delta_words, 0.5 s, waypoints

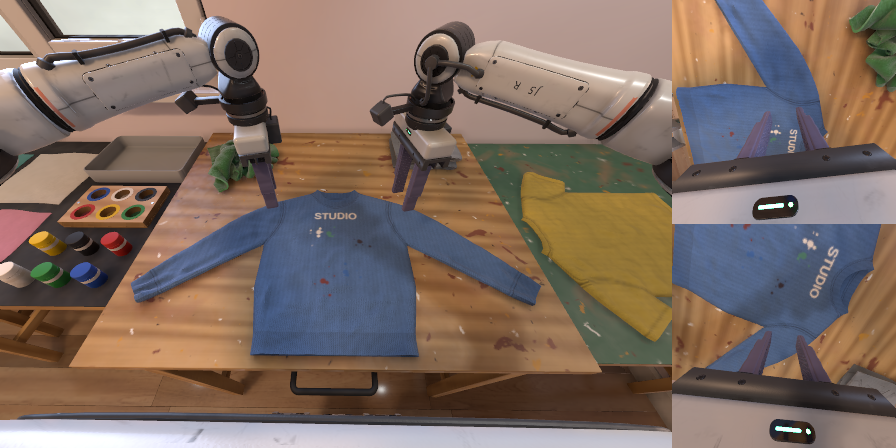R 145 365 377, 0 100 -1, -22 1 98, 46. L -140 360 381, 1 100 -1, -23 1 97, 46. Base. Camera 1302, 0 77 63, 100 0 0

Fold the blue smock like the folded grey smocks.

R left 3 down 70 away 59 tipaway 1 cw 13 close 4 L left 1 down 74 away 58 tipaway 1 cw 13 close 4 B500500500
